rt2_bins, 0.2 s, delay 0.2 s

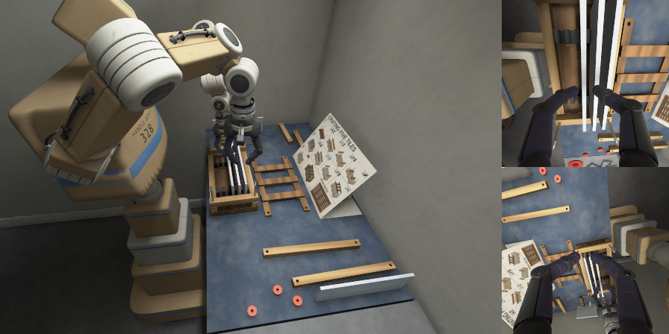R 382 -205 392, 0 0 -100, -97 22 0, 15, tips 0 -16 146, 0 16 147. L 351 92 193, 7 0 -100, 100 6 7, 20, tips 0 19 146, 0 -18 146. Base. Camera 327 -699 821, 12 73 -68, 99 -14 2

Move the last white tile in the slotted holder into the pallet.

0 128 129 128 128 128 128 224 128 128 128 128 128 128 136 168 128 129 129 164 211 128 128 128 128 128 128 128 128 128
